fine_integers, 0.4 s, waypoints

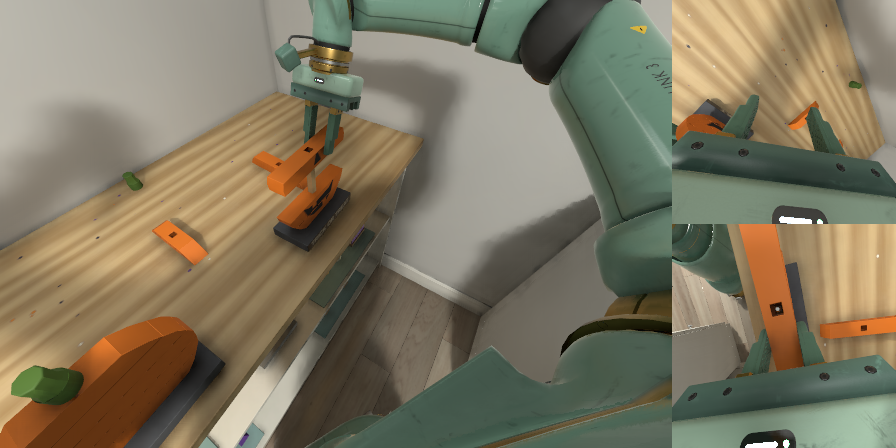R 574 -196 175, -16 27 -95, 85 53 0, 33. L 473 308 269, 33 5 -94, 88 -37 29, 63. Base. Camera 182 -34 459, 56 -28 -78, -45 -89 0
57403,-19641,17531,-13837,-24992,-2254,3313,47276,30830,26895,24415,16654,4624,6340,0,0,0

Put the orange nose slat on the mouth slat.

57467,-19696,12016,-13950,-24926,-2258,2333,47279,30828,26891,24419,16655,4627,6340,0,2,0
